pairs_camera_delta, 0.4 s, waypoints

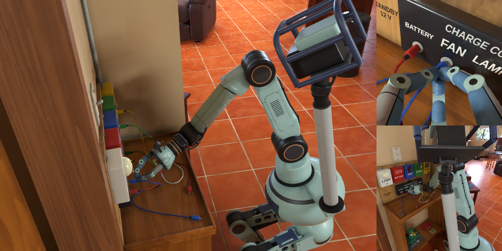R -178 188 1333, -76 62 -20, -44 -25 86, 2, tips 0 -9 147, 6 3 148, -9 4 147. Base. Camera 966, -5 -83 -55

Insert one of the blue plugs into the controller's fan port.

position x=-12 y=-1 z=+0 rotation rx=-0.1 ry=+0.0 rz=+0.1 grip=-2 thumb thumb_x=+0 thumb_y=+7 thumb_z=-3 index index_x=-10 index_y=-6 index_z=-6 middle middle_x=+9 middle_y=-4 middle_z=-5
